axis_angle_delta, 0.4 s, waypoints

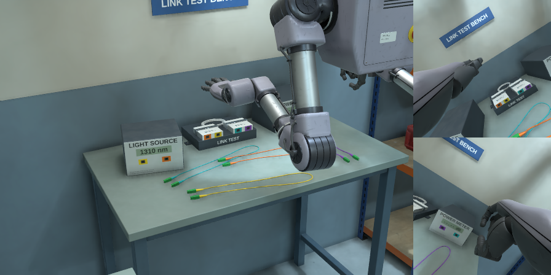R 382 -249 227, 52 15 -84, 85 4 53, 9, tips 16 30 109, 22 64 109, 5 43 75, -11 40 66, -27 38 60. L 382 249 226, 51 -15 -85, -85 5 -52, 29, tips 55 -104 74, 30 -143 97, 5 -153 102, -20 -145 98, -44 -120 88. Base. Camera -1002 926 789, 84 -37 -40, -41 -91 -3

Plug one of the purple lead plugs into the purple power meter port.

right position: -3.7 2.3 -6.6; rotation: -0.06 0.53 0.84 26.1; thumb: 0.0 0.0 0.0; index: 0.0 0.0 0.0; middle: 0.0 0.0 0.0; ring: 0.0 -0.1 0.0; little: 0.0 0.0 0.0
left position: 0.0 0.0 -0.1; gripper: 2.9; index: 0.0 0.0 0.0; middle: 0.0 -0.1 0.0; ring: 0.0 0.0 0.0; little: 0.0 0.0 -0.1
base: 0.0 0.0 0.0
